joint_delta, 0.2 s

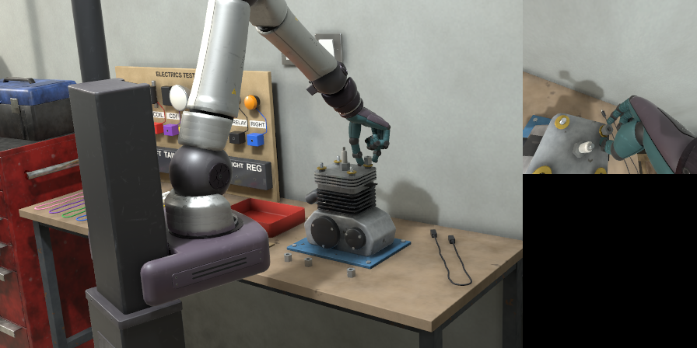R joints -10 20 7 107 -35 21 47, 557 123 1018, -1 1 -100, 100 -2 -1, 15, tips 15 26 124, 15 68 125, 6 43 74, -10 40 66, -22 40 59. Torso joints 696. Base. Camera -523 -1169 1451, 50 82 -26, 84 -54 -7

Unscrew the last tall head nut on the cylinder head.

R314530356455417662849501t501500501i500500500m500500500r500500499l500500499 B500500500
